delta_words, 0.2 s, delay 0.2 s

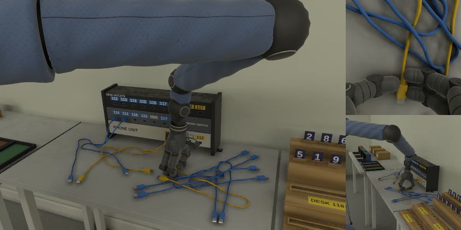R -12 622 909, -7 100 2, -57 -3 -82, 5, tips 0 -17 157, 15 8 159, -15 14 159. Base. Camera 624, -1 39 92, 100 4 0

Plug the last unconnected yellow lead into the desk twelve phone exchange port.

R right 4 up 32 away 5 tipaway 0 close 5t500514493i500488494m500487494 B500500500
